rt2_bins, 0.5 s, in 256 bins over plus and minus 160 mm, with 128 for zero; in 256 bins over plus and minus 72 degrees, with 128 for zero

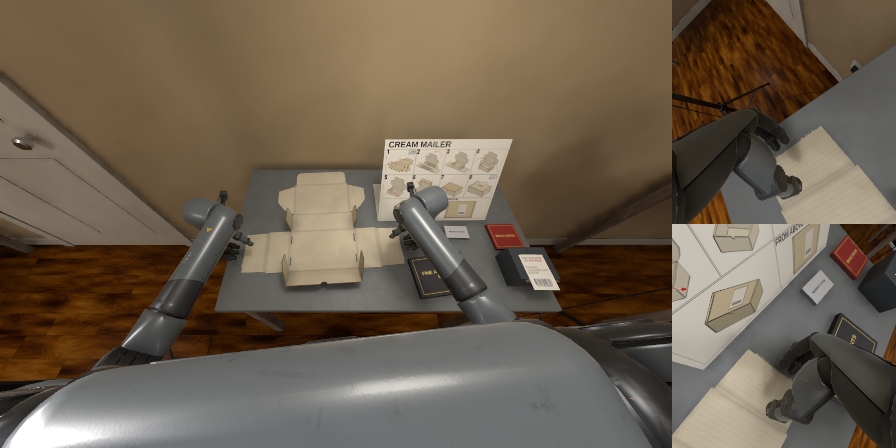R 466 -270 838, 2 54 -84, -4 -84 -54, 52, tips 17 12 124, 27 81 125, 6 81 125, -16 81 121. L 489 276 838, -3 -54 -84, -3 -84 54, 52, tips 17 -13 124, 27 -81 125, 6 -81 125, -16 -81 121. Base. Head -6 58. Camera 119 -7 1523, 53 -5 -85, -10 -99 0

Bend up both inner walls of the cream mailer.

0 130 127 124 128 128 128 117 128 128 128 128 128 128 128 128 128 128 128 128 131 128 124 128 128 128 117 128 128 128 128 128 128 128 128 128 128 128 128 128 128 128 128 128
